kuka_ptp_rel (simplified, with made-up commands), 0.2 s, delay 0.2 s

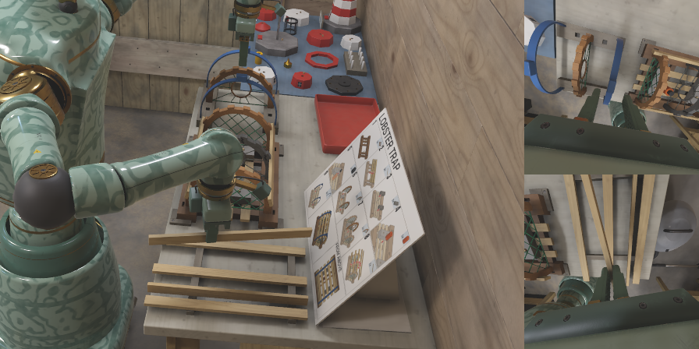R joints 123 71 -109 113 -110 103 -4, 456 -339 146, -3 10 -99, 21 -97 -11, 7. L joints 127 56 -102 110 -113 115 15, 478 271 220, 0 0 -100, 0 -100 0, 40. Torso joints 229. Base. Camera 506 -1212 956, 3 80 -60, 100 3 9

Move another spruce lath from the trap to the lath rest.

R: PTP_REL {A1 -4.32, A2 -0.98, A3 -0.81, A4 -0.47, A5 -2.94, A6 -3.88, A7 6.34}
R: GRIP(0.0)
